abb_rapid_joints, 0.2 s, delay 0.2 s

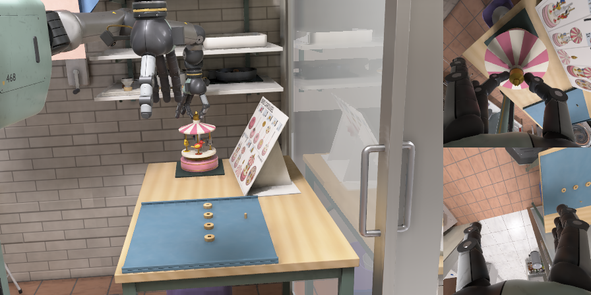R joints 139 30 -120 112 -72 37 77, 474 -152 443, 0 0 -100, 0 100 0, 126, tips 0 -75 145, 23 74 147, 0 74 147, -23 74 147. L joints 109 73 -137 39 -75 26 -151, 370 789 220, 0 -1 -100, 88 -47 0, 23, tips 0 21 145, 23 -89 140, 0 -20 147, -23 -78 145. Torso joints 866. Base. Camera 704 -994 591, -13 95 -27, 99 12 -4
T_ROB_R: MoveAbsJ [139.1,30.0,-119.8,112.0,-72.2,37.4,76.7], vmax, fine, tool0;
T_ROB_R: g_MoveTo 126.1;
T_ROB_R: Set_thumb [0.0,-75.3,145.1];
T_ROB_R: Set_index [23.0,73.7,146.7];
T_ROB_R: Set_middle [0.0,73.7,146.7];
T_ROB_R: Set_ring [-23.0,73.7,146.7];
T_ROB_L: MoveAbsJ [109.0,73.4,-137.4,39.3,-74.9,26.0,-151.0], vmax, fine, tool0;
T_ROB_L: g_MoveTo 23.2;
T_ROB_L: Set_thumb [0.0,20.5,144.7];
T_ROB_L: Set_index [23.0,-88.6,140.3];
T_ROB_L: Set_middle [0.0,-20.4,147.2];
T_ROB_L: Set_ring [-23.0,-78.4,145.3];
Set_torso [865.8];
Set_base [0.0,0.0,0.0];

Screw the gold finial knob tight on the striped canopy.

T_ROB_R: Set_index [23.0,73.6,146.8];
T_ROB_R: Set_middle [0.0,73.6,146.8];
T_ROB_R: Set_ring [-23.0,73.6,146.8];
T_ROB_L: MoveAbsJ [109.0,73.4,-137.4,39.4,-74.9,25.9,-151.1], vmax, fine, tool0;
T_ROB_L: g_MoveTo 39.2;
T_ROB_L: Set_thumb [0.0,28.8,144.7];
T_ROB_L: Set_index [23.0,-97.1,134.0];
T_ROB_L: Set_middle [0.0,-27.1,146.0];
T_ROB_L: Set_ring [-23.0,-94.6,135.5];
Set_base [-0.1,0.1,0.0];
